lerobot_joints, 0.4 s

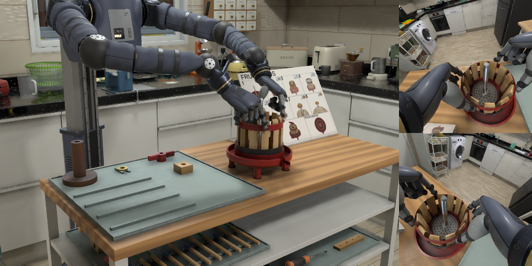R joints 69 31 -81 74 55 -44 63, 694 -100 163, 2 39 -92, 100 -6 -1, 55, tips 11 0 125, 12 94 126, 7 45 63, -10 43 56, -22 42 51. L joints 75 20 -91 65 64 -38 60, 700 16 161, -3 -40 -92, -100 6 0, 57, tips 11 2 125, 12 -96 126, 6 -45 63, -10 -43 56, -22 -42 51. Torso joints 880. Base. Camera 1230 -1312 499, -49 83 -27, 86 51 0
{"right_j1.pos": 69.3, "right_j2.pos": 30.8, "right_j3.pos": -81.3, "right_j4.pos": 73.8, "right_j5.pos": 55.5, "right_j6.pos": -43.6, "right_j7.pos": 62.7, "right_grip.pos": 57, "right_thumb_x.pos": 11.2, "right_thumb_y.pos": -0.4, "right_thumb_z.pos": 125.4, "right_index_x.pos": 11.9, "right_index_y.pos": 94.3, "right_index_z.pos": 126.4, "right_middle_x.pos": 6.6, "right_middle_y.pos": 45.1, "right_middle_z.pos": 63.1, "right_ring_x.pos": -10.5, "right_ring_y.pos": 42.7, "right_ring_z.pos": 55.8, "right_little_x.pos": -22.1, "right_little_y.pos": 42.0, "right_little_z.pos": 50.7, "left_j1.pos": 75.2, "left_j2.pos": 19.9, "left_j3.pos": -91.0, "left_j4.pos": 64.7, "left_j5.pos": 63.6, "left_j6.pos": -37.7, "left_j7.pos": 59.9, "left_grip.pos": 60, "left_thumb_x.pos": 11.5, "left_thumb_y.pos": 2.0, "left_thumb_z.pos": 125.0, "left_index_x.pos": 11.7, "left_index_y.pos": -95.7, "left_index_z.pos": 125.8, "left_middle_x.pos": 6.4, "left_middle_y.pos": -44.6, "left_middle_z.pos": 62.8, "left_ring_x.pos": -10.4, "left_ring_y.pos": -43.0, "left_ring_z.pos": 55.7, "left_little_x.pos": -22.1, "left_little_y.pos": -42.2, "left_little_z.pos": 50.8, "t1.pos": 880.2, "forward.pos": 0.0, "left.pos": 0.0, "turn_left.pos": 0.0}

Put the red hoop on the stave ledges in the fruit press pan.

{"right_j1.pos": 69.4, "right_j2.pos": 31.3, "right_j3.pos": -81.6, "right_j4.pos": 74.3, "right_j5.pos": 55.7, "right_j6.pos": -42.9, "right_j7.pos": 63.3, "right_grip.pos": 60, "right_thumb_x.pos": 11.0, "right_thumb_y.pos": -2.9, "right_thumb_z.pos": 125.2, "right_index_x.pos": 11.6, "right_index_y.pos": 96.6, "right_index_z.pos": 126.3, "right_middle_x.pos": 6.6, "right_middle_y.pos": 44.4, "right_middle_z.pos": 62.9, "right_ring_x.pos": -10.7, "right_ring_y.pos": 43.0, "right_ring_z.pos": 55.5, "right_little_x.pos": -21.7, "right_little_y.pos": 41.9, "right_little_z.pos": 50.7, "left_j1.pos": 75.4, "left_j2.pos": 20.3, "left_j3.pos": -91.4, "left_j4.pos": 65.3, "left_j5.pos": 64.0, "left_j6.pos": -37.2, "left_j7.pos": 60.3, "left_grip.pos": 63, "left_thumb_x.pos": 11.4, "left_thumb_y.pos": 4.8, "left_thumb_z.pos": 124.8, "left_index_x.pos": 11.9, "left_index_y.pos": -98.5, "left_index_z.pos": 125.5, "left_middle_x.pos": 6.4, "left_middle_y.pos": -44.6, "left_middle_z.pos": 62.7, "left_ring_x.pos": -10.6, "left_ring_y.pos": -43.3, "left_ring_z.pos": 55.6, "left_little_x.pos": -21.7, "left_little_y.pos": -42.2, "left_little_z.pos": 50.7, "t1.pos": 880.6, "forward.pos": 0.0, "left.pos": 0.0, "turn_left.pos": 0.0}
